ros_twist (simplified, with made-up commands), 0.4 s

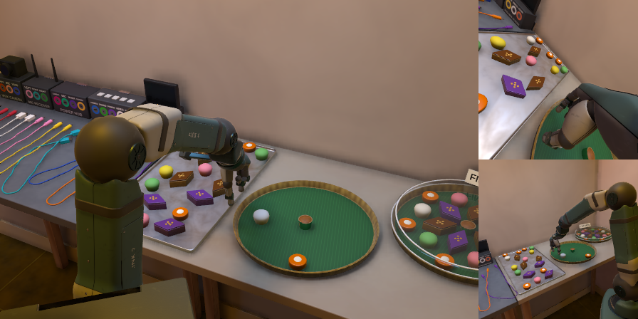R 456 -291 77, -7 2 -100, 80 -59 -7, 29, tips 15 16 124, 15 78 126, 6 43 74. Base. Camera -579 -85 849, 82 -17 -54, -22 -97 -3

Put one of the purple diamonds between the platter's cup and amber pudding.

twist: {linear: {x: 0.103, y: 0.192, z: -0.005}, angular: {x: -0.06, y: -0.05, z: 0.49}}
gripper: {position: 0.029}
thumb: {thumb_x: 0.000, thumb_y: 0.000, thumb_z: 0.000}
index: {index_x: 0.000, index_y: 0.000, index_z: 0.000}
middle: {middle_x: 0.000, middle_y: 0.000, middle_z: 0.000}
cmd_vel: {linear: {x: 0.000, y: 0.000}, angular: {z: 0.000}}
